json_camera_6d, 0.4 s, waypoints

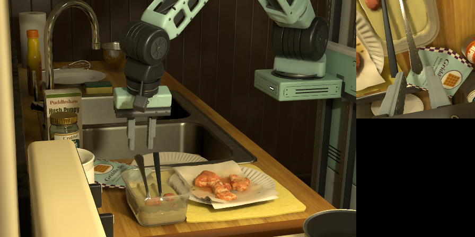R -79 51 1246, -6 89 46, -97 5 -23, 28. Camera 639, 2 -96 -28
{"arm": {"position": [-0.079, 0.051, 1.246], "rotation": [0.224, 0.458, -0.860, -0.973, 0.048, -0.228], "gripper": 0.028}}

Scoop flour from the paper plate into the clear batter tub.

{"arm": {"position": [-0.082, 0.078, 1.260], "rotation": [0.223, 0.460, -0.859, -0.973, 0.050, -0.226], "gripper": 0.028}}
